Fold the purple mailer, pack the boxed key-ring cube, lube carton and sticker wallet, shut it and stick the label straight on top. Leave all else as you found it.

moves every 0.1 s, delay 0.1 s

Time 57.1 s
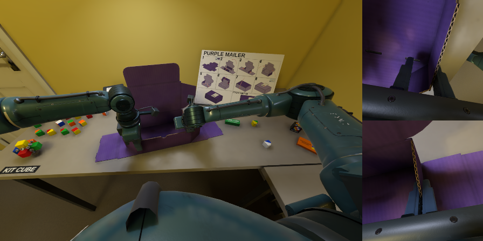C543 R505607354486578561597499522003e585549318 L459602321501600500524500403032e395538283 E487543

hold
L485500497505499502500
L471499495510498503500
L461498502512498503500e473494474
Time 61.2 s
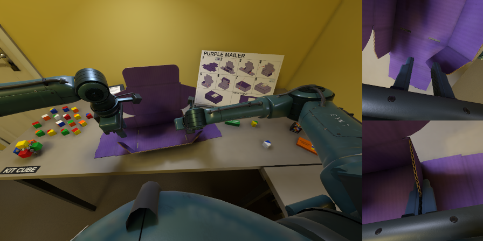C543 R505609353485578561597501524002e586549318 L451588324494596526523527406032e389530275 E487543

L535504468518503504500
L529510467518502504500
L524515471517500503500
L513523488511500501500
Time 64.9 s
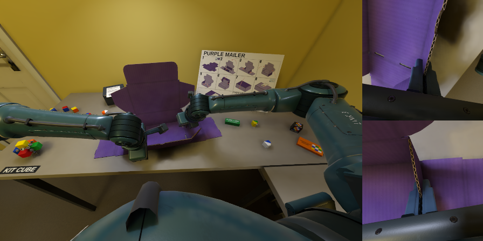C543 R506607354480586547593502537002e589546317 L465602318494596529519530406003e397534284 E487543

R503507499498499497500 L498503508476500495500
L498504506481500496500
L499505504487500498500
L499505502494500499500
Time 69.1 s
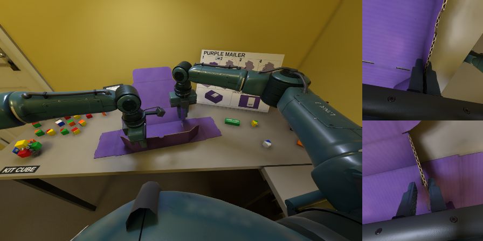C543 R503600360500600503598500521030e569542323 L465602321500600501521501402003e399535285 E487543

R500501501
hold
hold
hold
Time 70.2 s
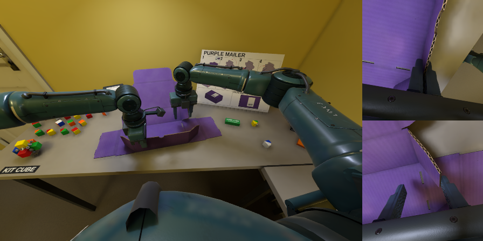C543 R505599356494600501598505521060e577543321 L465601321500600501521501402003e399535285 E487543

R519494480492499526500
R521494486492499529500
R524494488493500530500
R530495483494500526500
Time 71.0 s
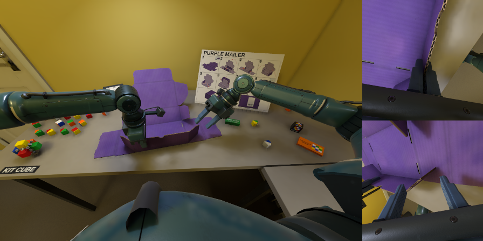C543 R523595337438577487575564516060e615551296 L464602321501600501521501402003e399535285 E487543

R471500488
R467501507
R471501520500500500500
R471500522
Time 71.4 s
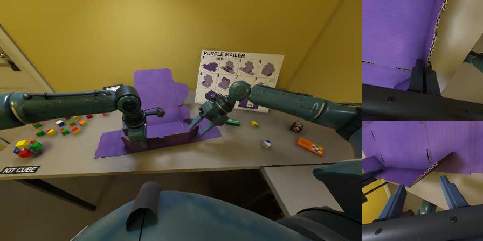C543 R512595334438577486575564516060e608553303 L465602321501600501521501402003e399535285 E487543

R467500516
R464500505
R470500499501501499500
R498495505502501494500
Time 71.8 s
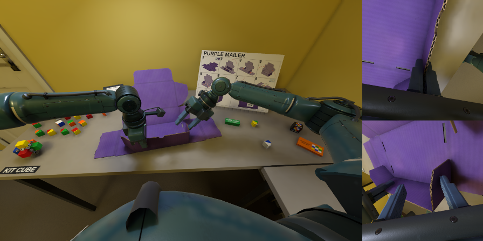C543 R499595339438577486575564516060e597555311 L465602321501600501521501402003e399535285 E487543

R526490515503500487500e501482503
R534492521504500480500e497476506
R525498520505500476500e485478512
R514505516506500473500e473481517
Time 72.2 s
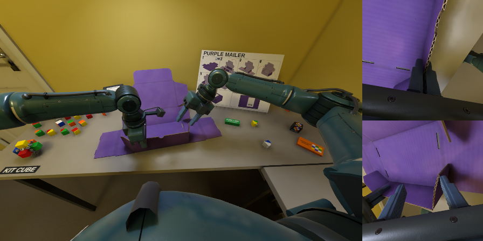C543 R507593345455589490587546519060e595547314 L464602321501600501521501402003e399535285 E487543

R507508513506500473500e467484518
R502506508504500482500e476490512
Re490494505
hold
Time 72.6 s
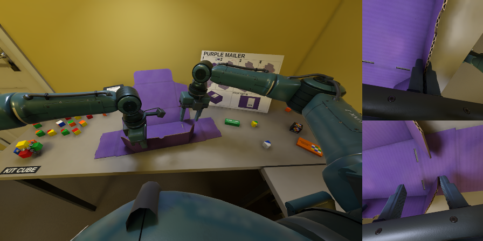C543 R510595349484599496596517521060e586543318 L465602321501600501521501402003e399536285 E487543

hold
R497503514500501495500
R494507527500501490500
R492509534500501488500
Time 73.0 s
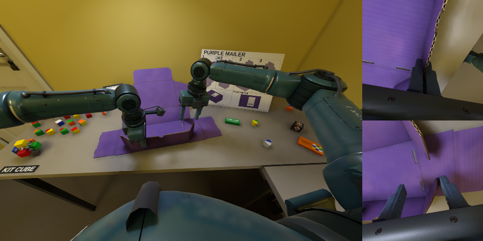C543 R509595353488599496597513520060e579541321 L464601321500600501521501402003e399535285 E487543

R493508532501501489500
R496505521501501493500
hold
hold
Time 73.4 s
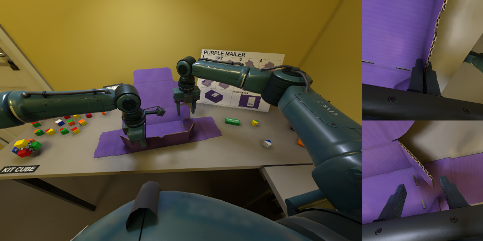C543 R507597363501600496598500519060e568541323 L465601321500600501521501402003e399535285 E487543

hold
R498501501500500500460
R497501500500500500460
R495501500500499500460
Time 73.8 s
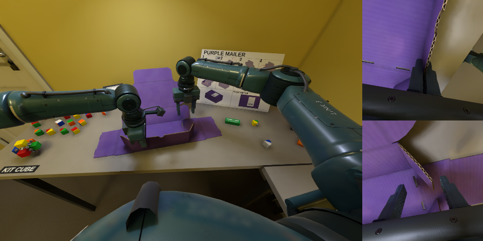C543 R506598363501600497598500519055e568541324 L464601321500600501521501402003e399535285 E487543

R494500499500500500460
R493500499500500500460
R494500499
R495501500
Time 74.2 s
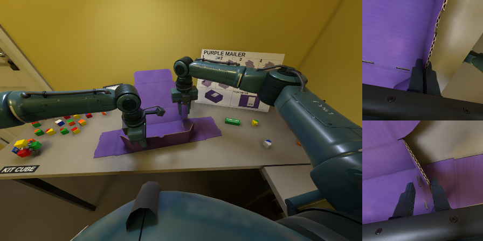C543 R504597363501600497598500520019e566541324 L464601321500600501521501402003e399535285 E487543

R496501500
hold
hold
hold
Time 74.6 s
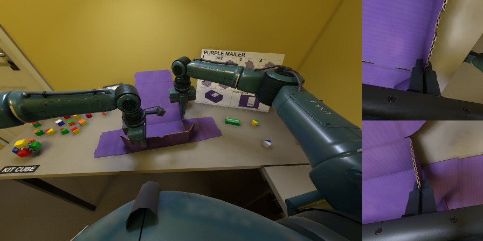C543 R502597362500600497598500520002e565541324 L465601321500600501521501402003e399535285 E487543

R502502496
R503503492502500499505
R503505489508500500500
R503507487515499502500
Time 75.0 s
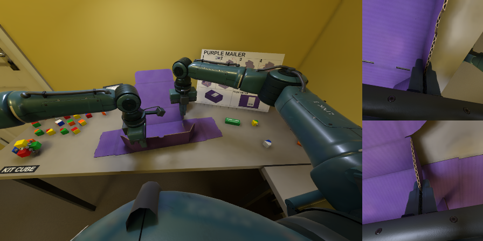C543 R503598360499600503598500519003e569541323 L465601321501600501520501402003e399535285 E487543

R503510487520499503500
R503511488523499504500e526500493 Le499502500
R503513490524499504500
R503514491524499504500
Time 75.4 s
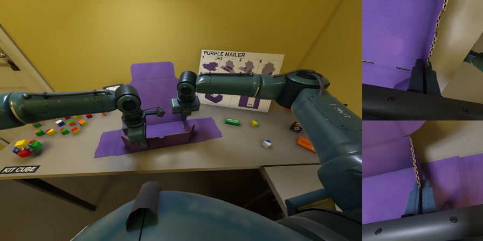C543 R504602356493593536598500519003e581542320 L465602321501600501520501402003e399536285 E487543

R502513492522500503500
R502512494519500503500
R501511496514500502500
R501509497510500501500
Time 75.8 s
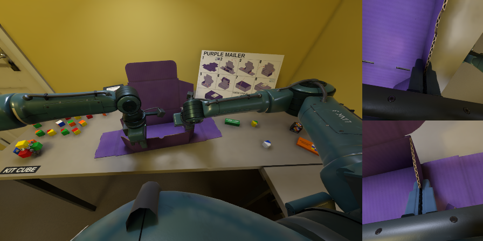C543 R504605353487578561598501520003e585547319 L465602321501600501520501402003e399536285 E487543

R501507498
hold
R501505499499500499500
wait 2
R501507500499500499508
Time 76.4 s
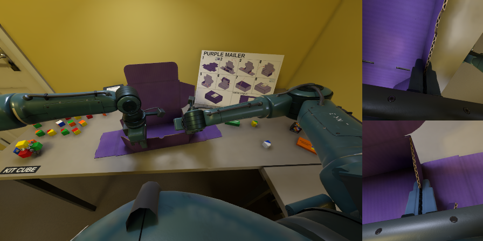C543 R505606352487575565598501519002e585549318 L465602321501600501520501402003e399536285 E487543

R501509500
R501511500
R500513500500500499508
R501514500500500499500
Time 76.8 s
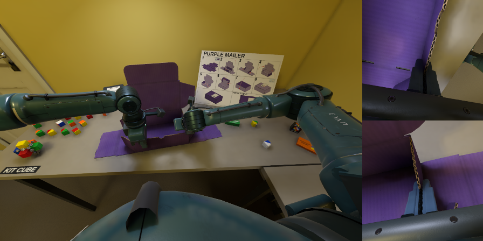C543 R505607352487576564598500520003e585549319 L465602321501600501520501402003e399536285 E487543

R501514500
hold
hold
R500513501501500500490 L499502500499500501513
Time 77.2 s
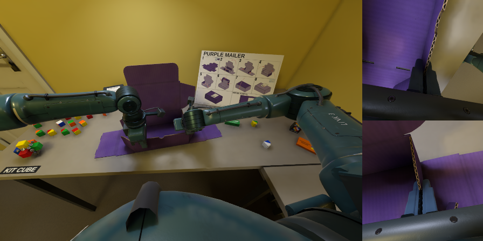C543 R505607352487576563598500520003e585549319 L465602321501600501520501402003e399536285 E487543

L499500500
L499495501
R501512501 L499489501
L499476501
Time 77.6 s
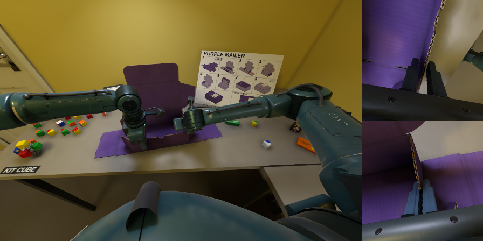C543 R504607352487577563598500520003e585549319 L464600321500600501520501402016e399535285 E487543

L498465502499498499500
L492468502496491494500e488486489
Re497502501 L485480501492482489500
L481491501490477486500
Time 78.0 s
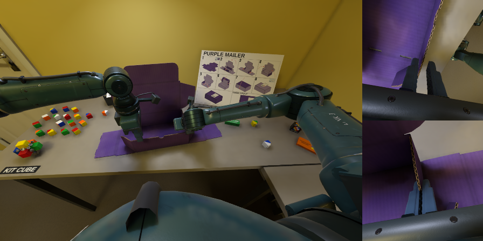C543 R504607352487577562598500520002e585548319 L461588321508600496532493406016e394530281 E487543

L481497502490475485500
L481501502489475485500
L481500502489474484500
L481500502490475484500
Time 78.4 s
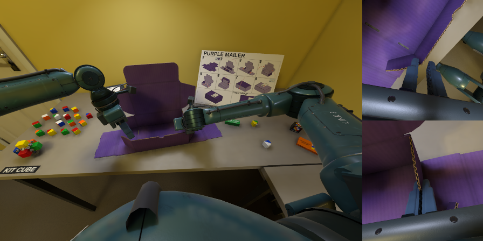C543 R505607352487577562598500520002e585548319 L453587321533594489559470425016e385536272 E487543

L480501503490475485500
L480503504490475485500
L480505504489475484500e483511473
L479506504489475484500
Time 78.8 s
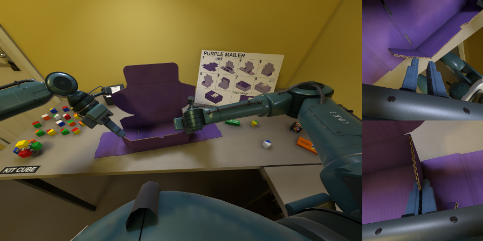C543 R505607352487577562598500520002e585548319 L445587322557582492572446456016e377542261 E487543

L479507504489474485500
L480509504490474485500
L481513505490475485500
L487523505490476485500
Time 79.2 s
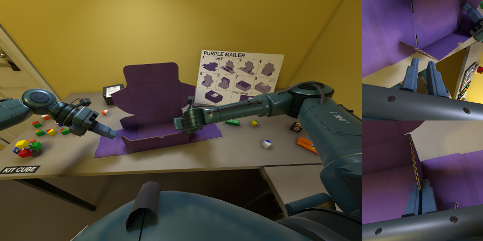C543 R505607352487577562598500520002e585547319 L436591323574567506567426492016e372547250 E487543

L495532505491478486500
L499525503494485491500
hold
hold
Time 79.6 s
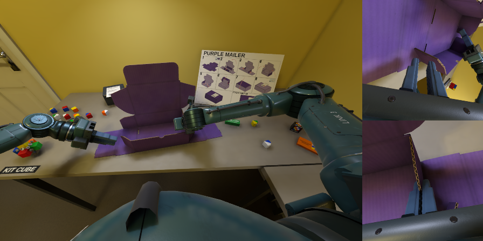C543 R505607352487577562598500520002e585547319 L435599325580557517556418512016e371552245 E487543

hold
L511501504500501500484e502498507
L521501507e504499512
L527500509e505500514
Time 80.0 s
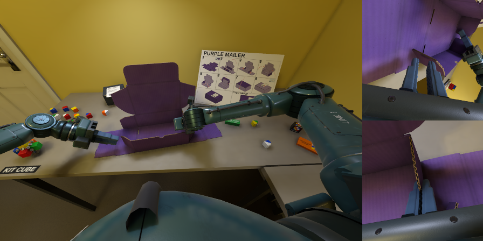C543 R504607352487577562598500520002e585548319 L439599326580557517556418511016e371551248 E487543

L525500510e506501515
L525498510
L525497510
L526497508
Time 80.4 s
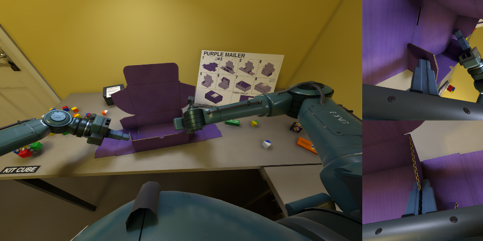C543 R505607352487577562598500520002e585548319 L449599329580557516556418512000e374552254 E487543

L524498506
L516498504
hold
hold
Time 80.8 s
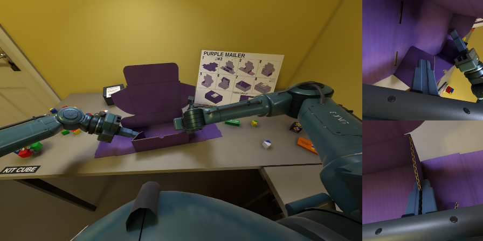C543 R505607352487577562598500520002e585548319 L456598331580557516556418511000e376552258 E487543

L500501501
hold
hold
L500502501
L500502502
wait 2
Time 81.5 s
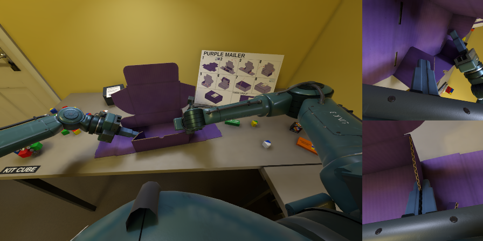C543 R505607352487577562598500520002e585548319 L456598331580557516556418511000e376552258 E487543

hold
L510502496
L519503490
L522503486
L516499488e498493499
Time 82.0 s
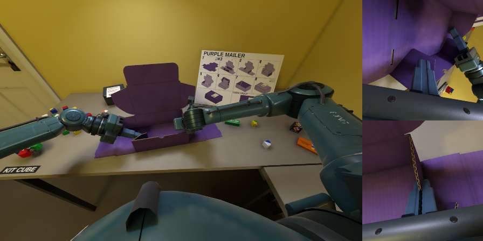C543 R504607352487577562598500520002e585548319 L461598328580557516556418511000e376553258 E487543

L504486496
L491473505
L475472511
L463479513
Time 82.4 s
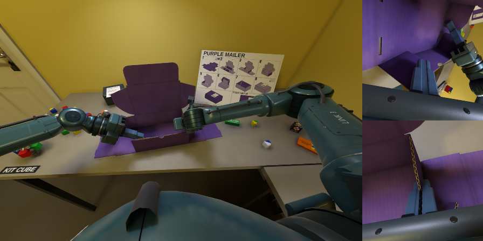C543 R504607352487577562598500520002e584548319 L461591327580557516556418511000e375548257 E487543

L453490513
L448498513
L448507517e499501497
L453513523
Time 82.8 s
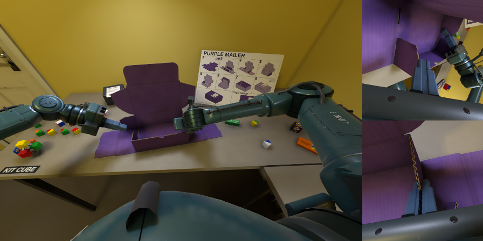C543 R505607352487577562598500520002e585547319 L441587332580557516556418511000e373548253 E487543

L460521530
L469527535
L482523541
L495516542
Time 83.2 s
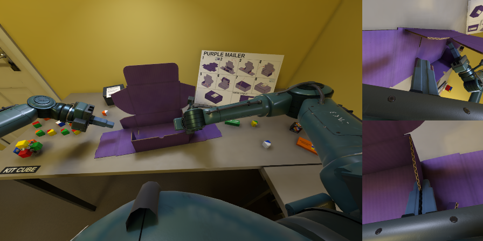C543 R505607352487577562598500520002e585548319 L426596345581557516556418511000e380553264 E487543

L515509533
L529505518500498501500e512500516
L530503497503495502500e489496488
L522501481506491502500e473494467
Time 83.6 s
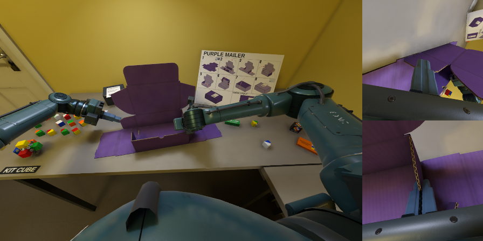C543 R504607352487577562598500520002e584548319 L432599355580557517556418512000e385554270 E487543

L518501476510486502500
L520501478513481503500
L522501483513481503500
L523501490511484502500
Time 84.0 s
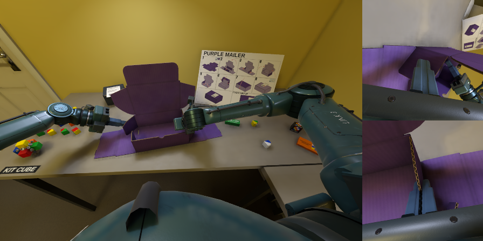C543 R504607352486577562598500521002e585547319 L440599346571556543557419512000e374551254 E487543

L523501496509486502500
L526500502507491500500e506468519
L532498511e518462536
Re497505501 L529500519e522471539
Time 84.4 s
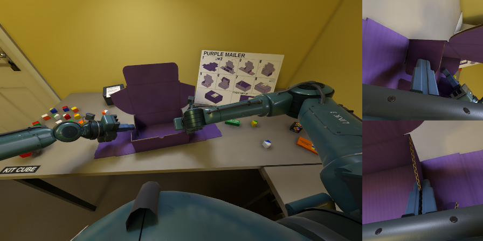C543 R504606352487577562598500521002e585547319 L451598345562550561556418511000e376539260 E487543

L522500525e517499528
L512502521e509516515
L505501513e504511506
Le501503502
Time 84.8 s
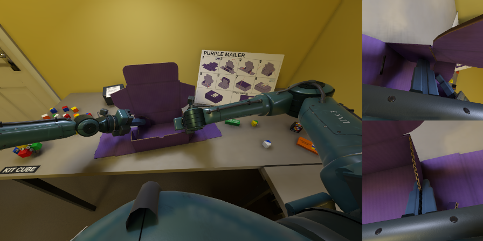C543 R505607352487577562598500520002e585547319 L459598353562550560556418511000e381540268 E487543

Le500500500
Le500500499
Le500500500
Le500500500
Le500500500
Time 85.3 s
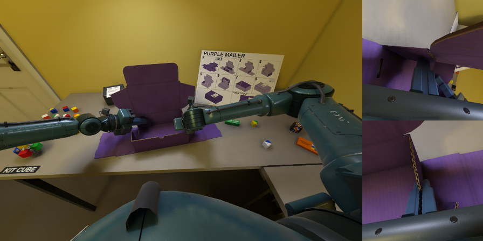C543 R504607352487577562598500520002e585547319 L459598353562550560556418511000e381540268 E487543

L499499500e498501498
L496486496499501500500e493502489
L491473491497503500500
L478472484494506501500
R501512501503501500500 L466480477492510502500
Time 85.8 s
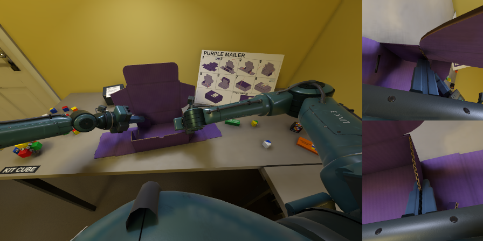C543 R504607352487577562598501520002e584547319 L456591350563552557556418512000e376541260 E487543

R501512501502501501500 L456489473490512503500
R501512501502501503500 L452495472489512504500
R502512501502501504500 L449499473489512504500e491496478
R502512501502501505500 L447502475490512503500
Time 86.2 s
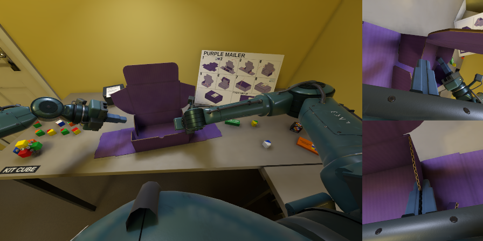C543 R505607352485577562598502520002e586547318 L438586339568562539563423514000e371543248 E487543

R502512501501501505500 L446507479491510503500
R501512501501500505500 L446513482491508503500
R501512501502500504500 L447519486492507503500
R501512501502501504500 L452523489493506502500
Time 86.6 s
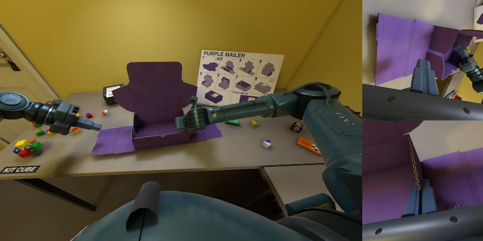C543 R505607352481577561598508520002e588548317 L416589330570568522567427514000e369544244 E487543

R501512501501500506500 L470532493495504501500e502505506
R501512501501500506500 L490539498
R501512501501500506500 L506535502
L516526505
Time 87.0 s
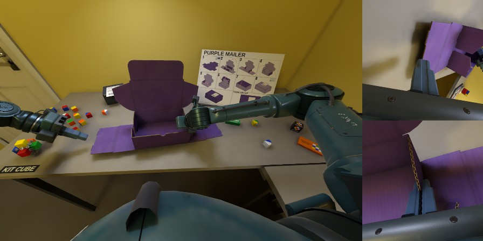C543 R505606352480576561598510519002e589548317 L406601327570570515568429514000e371546247 E487543

L522516506
L523509506
R501512501502499502500 L517500504500500501500
R500512501502499500500 L510493503
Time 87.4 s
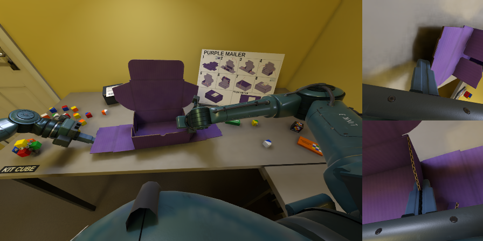C543 R505606352480576561598511519002e589548317 L414607329570570515569429514000e372548249 E487543

R500512501503499498500 L509488503
R500512501503500497500 L510486504501499500500
R500512501503500497500 L513484505504497501500
R500512501503500497500 L514483506506494502500
